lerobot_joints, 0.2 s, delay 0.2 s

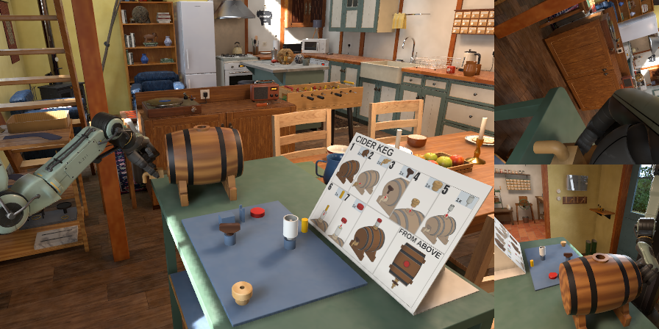R joints -31 2 116 9 -70 -58, 534 288 96, 55 -11 -83, 20 98 1, 12, tips 19 34 148, 21 76 150, 8 54 76, -13 52 68. Torso joints 748. Camera 316 -917 569, 40 84 -36, 90 -43 -1
{"j1.pos": -30.7, "j2.pos": 1.8, "j3.pos": 116.4, "j4.pos": 8.9, "j5.pos": -69.8, "j6.pos": -58.5, "grip.pos": 10, "thumb_x.pos": 19.1, "thumb_y.pos": 34.1, "thumb_z.pos": 148.2, "index_x.pos": 20.7, "index_y.pos": 75.6, "index_z.pos": 150.1, "middle_x.pos": 8.3, "middle_y.pos": 54.0, "middle_z.pos": 76.2, "ring_x.pos": -13.4, "ring_y.pos": 52.1, "ring_z.pos": 67.6, "t1.pos": 748.4}

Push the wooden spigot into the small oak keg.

{"j1.pos": -29.7, "j2.pos": 2.7, "j3.pos": 115.3, "j4.pos": 9.6, "j5.pos": -69.7, "j6.pos": -59.4, "grip.pos": 0, "thumb_x.pos": 20.6, "thumb_y.pos": 47.6, "thumb_z.pos": 144.6, "index_x.pos": 23.0, "index_y.pos": 62.2, "index_z.pos": 146.2, "middle_x.pos": 8.2, "middle_y.pos": 53.7, "middle_z.pos": 76.4, "ring_x.pos": -13.4, "ring_y.pos": 52.2, "ring_z.pos": 67.6, "t1.pos": 748.4}
